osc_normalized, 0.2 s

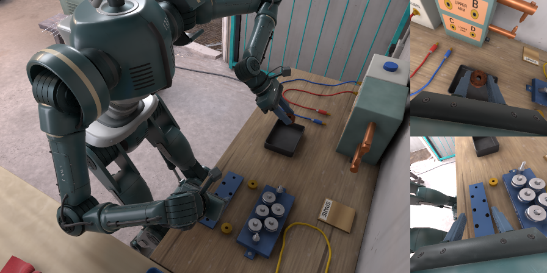R 372 -120 66, -1 71 -71, 100 2 0, 58. L 440 234 110, 69 14 -71, 19 -98 -1, 35. Base. Camera 596 -517 768, -37 59 -72, 86 52 -2

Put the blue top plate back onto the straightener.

[0.000, 0.000, 0.000, 0.000, 0.000, 0.000, -0.19, 0.000, 0.000, 0.000, 0.000, 0.000, 0.000, 1.00, 0.000, 0.000, 0.000]
